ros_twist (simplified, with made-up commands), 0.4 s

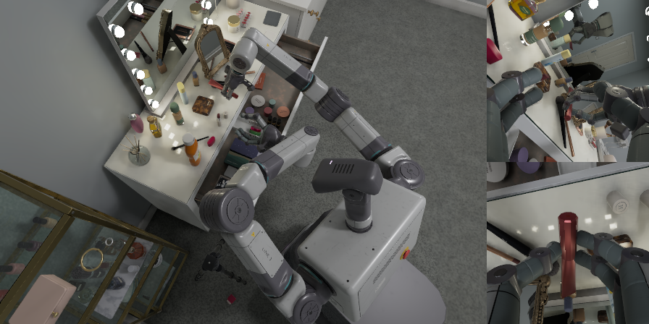R 855 -119 850, 24 6 -97, -24 97 0, 11, tips 0 -14 145, 12 15 146, -12 13 147. L 685 -23 911, 97 24 -9, 19 -41 89, 53, tips 0 35 145, 12 -34 147, -12 -34 147. Camera 346 321 1727, 26 -28 -92, -69 -72 2

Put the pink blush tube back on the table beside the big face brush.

right_twist: {linear: {x: 0.060, y: -0.016, z: -0.075}, angular: {x: -0.03, y: 0.07, z: 0.43}}
right_gripper: {position: 0.000}
right_thumb: {thumb_x: 0.000, thumb_y: 0.000, thumb_z: 0.000}
right_index: {index_x: 0.000, index_y: 0.000, index_z: 0.000}
right_middle: {middle_x: 0.000, middle_y: 0.000, middle_z: 0.000}
left_twist: {linear: {x: -0.132, y: 0.163, z: 0.060}, angular: {x: -0.29, y: 0.53, z: -0.16}}
left_gripper: {position: 0.053}
left_thumb: {thumb_x: 0.000, thumb_y: 0.000, thumb_z: 0.000}
left_index: {index_x: 0.000, index_y: 0.000, index_z: 0.000}
left_middle: {middle_x: 0.000, middle_y: 0.000, middle_z: 0.000}
